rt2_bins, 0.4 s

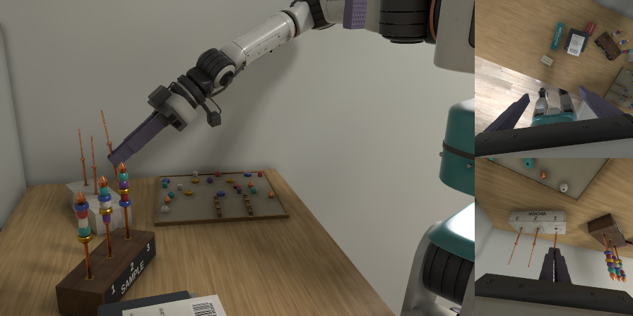R 393 -614 136, 76 -22 -61, 30 95 2, 4. L 370 -51 403, 0 0 -100, 0 -100 0, 128. Base. Camera 770 158 416, -63 -71 -32, -75 66 0

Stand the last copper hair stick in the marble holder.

0 141 125 117 118 107 132 255 128 128 128 128 128 128 0 128 128 128
